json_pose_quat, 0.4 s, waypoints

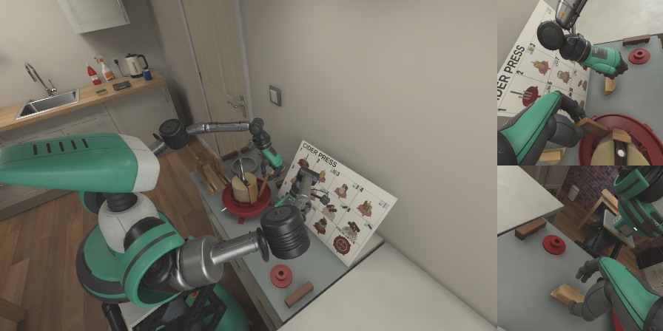R 465 -253 74, 0 -1 -100, -98 19 0, 44, tips 15 18 124, 24 76 125, 6 76 125, -10 40 66, -21 38 59. L 544 -81 180, -23 23 -94, -39 87 31, 6, tips 15 -36 124, 23 -57 125, 6 -57 125, -10 -43 56, -22 -41 51. Base. Camera 59 -579 831, 48 60 -64, 72 -69 -11
{"right": {"position": [0.465, -0.253, 0.074], "rotation": [0.003, 0.635, -0.773, 0.001], "gripper": 0.044, "thumb": [0.015, 0.018, 0.124], "index": [0.024, 0.076, 0.125], "middle": [0.006, 0.076, 0.125], "ring": [-0.010, 0.040, 0.066], "little": [-0.021, 0.038, 0.059]}, "left": {"position": [0.544, -0.081, 0.180], "rotation": [0.090, 0.216, -0.962, -0.140], "gripper": 0.006, "thumb": [0.015, -0.036, 0.124], "index": [0.023, -0.057, 0.125], "middle": [0.006, -0.057, 0.125], "ring": [-0.010, -0.043, 0.056], "little": [-0.022, -0.041, 0.051]}, "base": [0.000, 0.000, 0.000]}

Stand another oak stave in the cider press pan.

{"right": {"thumb": [0.015, 0.017, 0.124], "index": [0.024, 0.077, 0.125], "middle": [0.006, 0.077, 0.125], "ring": [-0.010, 0.040, 0.065], "little": [-0.021, 0.039, 0.059]}, "left": {"position": [0.544, -0.079, 0.181], "rotation": [0.072, 0.213, -0.967, -0.121], "gripper": 0.000, "thumb": [0.016, -0.055, 0.117], "index": [0.021, -0.046, 0.121], "middle": [0.005, -0.049, 0.121], "little": [-0.021, -0.041, 0.051]}}
